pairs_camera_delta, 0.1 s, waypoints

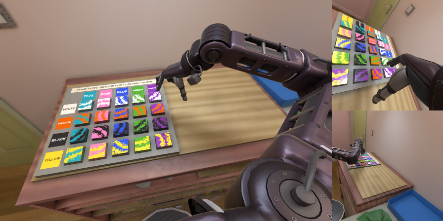R 16 -59 476, 0 65 76, -85 -40 34, 81, tips 13 -11 103, 20 87 105, 5 90 105, -8 34 55, -18 33 50. Base. Head -31 50. Camera 1375, 0 -65 -76

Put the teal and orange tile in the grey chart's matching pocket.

position x=+72 y=+4 z=+6 rotation rx=+0.1 ry=+2.7 rz=+3.3 thumb thumb_x=+0 thumb_y=+0 thumb_z=+0 index index_x=+0 index_y=+2 index_z=-1 middle middle_x=+0 middle_y=+0 middle_z=+0 ring ring_x=+0 ring_y=+0 ring_z=+0 little little_x=+0 little_y=+0 little_z=+0 | base forward=+0 left=+0 turn_left=+0.0 | head pan=+1.0 tilt=-0.2
